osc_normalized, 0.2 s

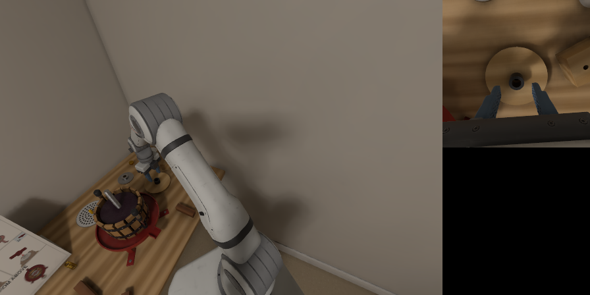R 626 174 77, 0 0 -100, 63 -78 0, 50. Base. Camera -3 112 765, 65 -34 -68, -46 -89 0

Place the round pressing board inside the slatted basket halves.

[0.001, -0.001, -0.034, 0.000, 0.000, 0.000, 0.14, 0.000, 0.000, 0.000]
